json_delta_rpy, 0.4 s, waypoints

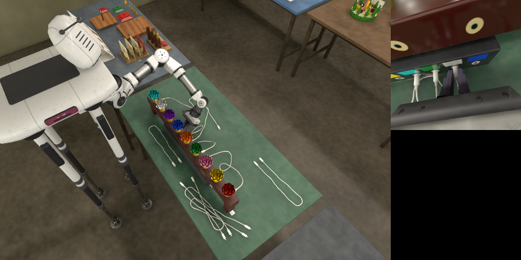R 534 -210 843, -68 1 -73, 2 100 -1, 11. Base. Camera 52 -1069 2248, 32 47 -82, 81 -58 -2

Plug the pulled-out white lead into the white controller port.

{"arm": {"position": {"x": -9.7, "y": 0.3, "z": -0.2}, "rotation": {"roll": 0.2, "pitch": 1.5, "yaw": -0.6}, "grip": 0.00}, "base": {"forward": -0.3, "left": 0.0, "turn_left": 0.0}}
